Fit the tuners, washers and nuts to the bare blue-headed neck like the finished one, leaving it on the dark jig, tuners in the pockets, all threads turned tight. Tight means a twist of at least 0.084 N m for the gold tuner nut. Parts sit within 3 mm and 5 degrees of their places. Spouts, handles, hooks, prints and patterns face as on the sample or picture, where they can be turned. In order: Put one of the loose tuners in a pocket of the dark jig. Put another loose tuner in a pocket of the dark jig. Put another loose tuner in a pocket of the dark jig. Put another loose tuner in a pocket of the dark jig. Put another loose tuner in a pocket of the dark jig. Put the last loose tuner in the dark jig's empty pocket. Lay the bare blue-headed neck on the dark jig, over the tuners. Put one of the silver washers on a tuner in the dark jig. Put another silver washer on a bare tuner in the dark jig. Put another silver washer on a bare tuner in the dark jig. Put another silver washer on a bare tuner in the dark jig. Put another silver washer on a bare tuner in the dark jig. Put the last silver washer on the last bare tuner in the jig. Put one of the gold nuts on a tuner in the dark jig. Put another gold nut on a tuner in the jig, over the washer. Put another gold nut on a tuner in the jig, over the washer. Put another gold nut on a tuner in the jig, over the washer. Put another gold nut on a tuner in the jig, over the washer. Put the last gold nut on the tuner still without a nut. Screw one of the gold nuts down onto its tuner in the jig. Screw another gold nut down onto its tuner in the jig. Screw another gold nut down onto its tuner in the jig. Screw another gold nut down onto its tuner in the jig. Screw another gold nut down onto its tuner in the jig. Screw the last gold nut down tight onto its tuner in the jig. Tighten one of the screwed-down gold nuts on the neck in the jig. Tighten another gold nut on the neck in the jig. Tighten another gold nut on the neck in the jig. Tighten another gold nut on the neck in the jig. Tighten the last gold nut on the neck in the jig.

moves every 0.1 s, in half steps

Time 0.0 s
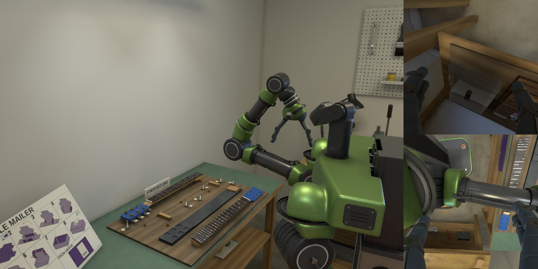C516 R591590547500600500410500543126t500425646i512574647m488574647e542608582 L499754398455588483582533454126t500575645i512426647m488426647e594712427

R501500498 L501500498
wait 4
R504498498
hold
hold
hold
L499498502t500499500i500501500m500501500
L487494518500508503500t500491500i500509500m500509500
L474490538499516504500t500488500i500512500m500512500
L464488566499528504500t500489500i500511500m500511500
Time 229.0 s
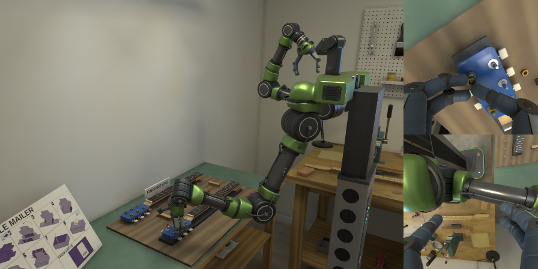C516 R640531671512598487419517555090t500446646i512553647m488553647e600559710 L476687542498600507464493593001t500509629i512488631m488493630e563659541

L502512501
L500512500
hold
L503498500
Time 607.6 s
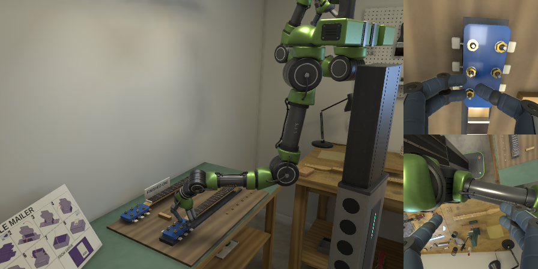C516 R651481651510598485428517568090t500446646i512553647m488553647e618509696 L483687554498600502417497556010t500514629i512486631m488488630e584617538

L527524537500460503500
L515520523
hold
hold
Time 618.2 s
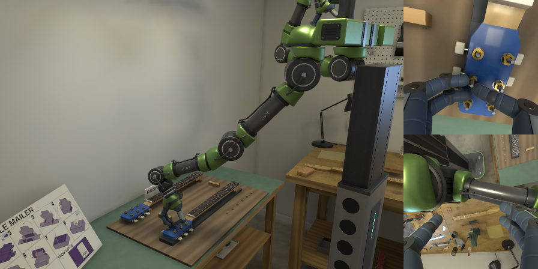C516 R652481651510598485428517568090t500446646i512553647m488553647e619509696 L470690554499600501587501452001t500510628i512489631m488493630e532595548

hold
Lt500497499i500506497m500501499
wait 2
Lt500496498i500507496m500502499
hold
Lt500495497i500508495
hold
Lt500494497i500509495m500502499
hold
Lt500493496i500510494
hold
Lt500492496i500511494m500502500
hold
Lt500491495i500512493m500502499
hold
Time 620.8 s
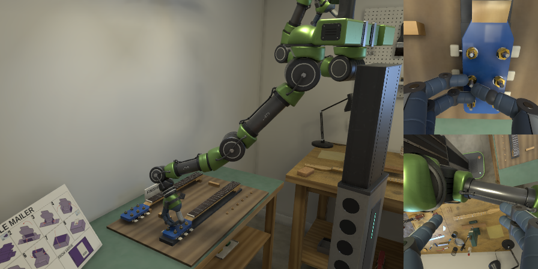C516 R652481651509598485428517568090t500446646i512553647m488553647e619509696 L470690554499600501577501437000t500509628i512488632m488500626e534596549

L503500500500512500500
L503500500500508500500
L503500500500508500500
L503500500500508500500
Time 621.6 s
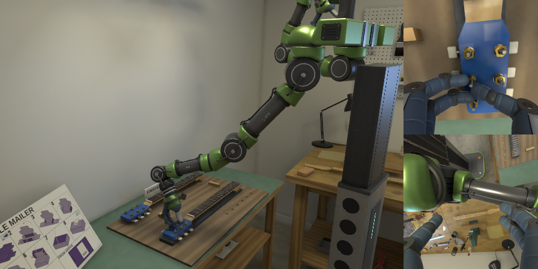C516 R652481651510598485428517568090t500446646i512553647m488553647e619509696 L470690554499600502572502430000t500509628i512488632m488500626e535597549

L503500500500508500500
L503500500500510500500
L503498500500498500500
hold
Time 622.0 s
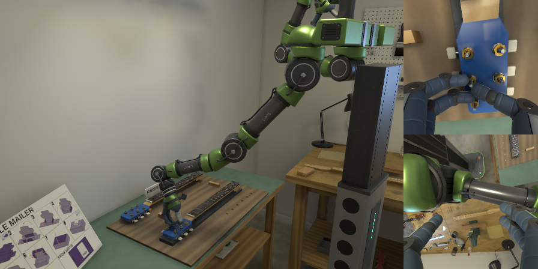C516 R652481651510598485428517568090t500446646i512553647m488553647e619509696 L470690554499600501570501429000t500509629i512488632m488500626e535597549

Lt500488493i500517489
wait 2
Lt500494497i500509495m500501499
L503496502t500500499i500501500m500501500
L503488502t500502500i500499500m500498500
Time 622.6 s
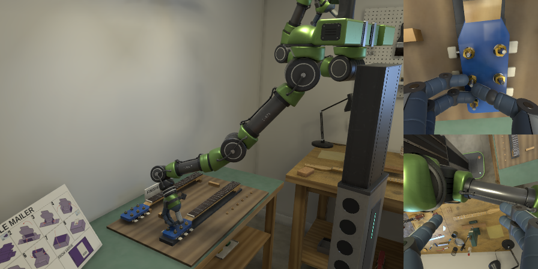C516 R652481651510598485428517568090t500446646i512553647m488553647e619509696 L470689554499600501571501430000t500510629i512489632m488500627e535597549

L504478501502502504500t500503500i500497500m500497500
L517464497507506510500t500504500i500495500m500496500
L532454494513510517500i500498500m500494501
L547448490518512523500t500502500m500492502
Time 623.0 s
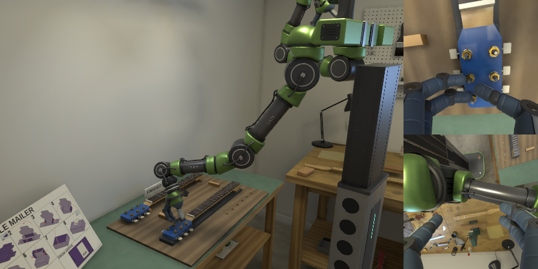C516 R651481651510598485428517568090t500446646i512553647m488553647e619509696 L472685554494600505569508428006t500514629i512485632m488494627e543603547

L562436486526510529500t500509501i500493499m500484503
L576424484534506535500t500515501i500487499m500480503
L587414482542502538500m500484502
L586422484540496534500t500508500m500490501
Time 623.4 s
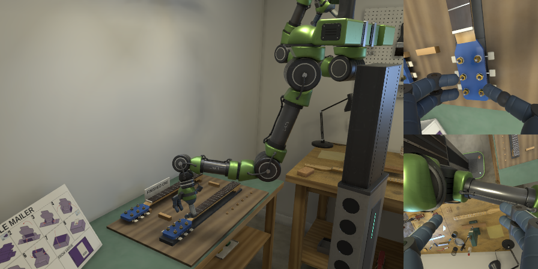C516 R652481651510598485428517568090t500446646i512553647m488553647e619509696 L483673552477595523563533429035t500527630i512474631m488475630e567614541

L579436486534490528500
L556460491523488517500
hold
L512492497
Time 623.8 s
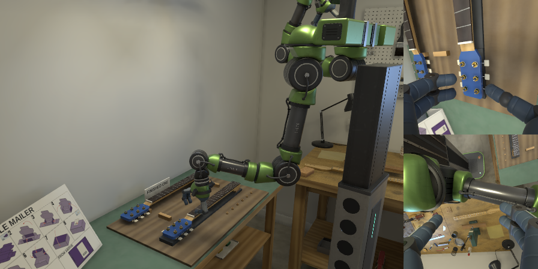C516 R652481651509598485428517568090t500446646i512553647m488553647e618509696 L491667551467588533562547437039t500529630i512472631m488472631e584617538

hold
hold
hold
hold
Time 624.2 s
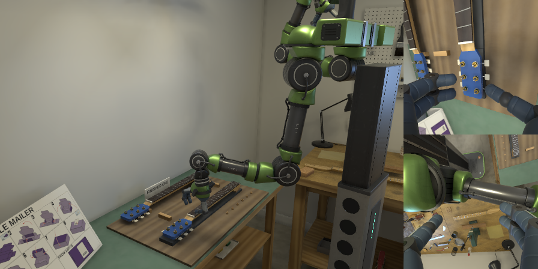C516 R651481651510598485428517568090t500446646i512553647m488553647e618509696 L491667551467588533563547438039t500529630i512472631m488472631e585617538

hold
L503498500
hold
hold
hold
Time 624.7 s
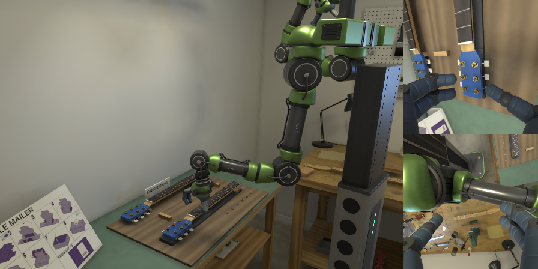C516 R652481651509598485428517568090t500446646i512553647m488553647e618509696 L492666551467588533563547438039t500529630i512472631m488472631e585617538

hold
hold
hold
hold
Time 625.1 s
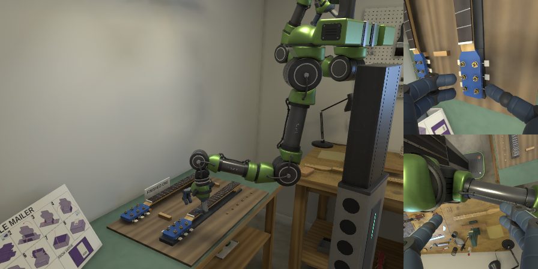C516 R652481651510598485428517568090t500446646i512553647m488553647e618509696 L492666551467588533563547438039t500529630i512472631m488472631e585617538

hold
hold
hold
hold
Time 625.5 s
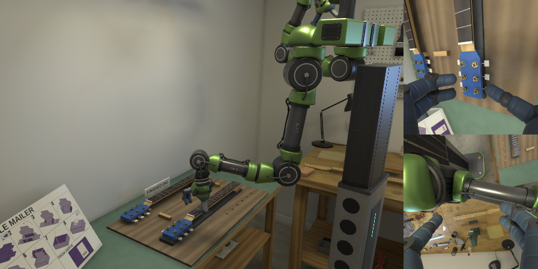C516 R652481651509598485428517568090t500446646i512553647m488553647e618509696 L492666551467588533563547438039t500529630i512472631m488472631e585617538

done
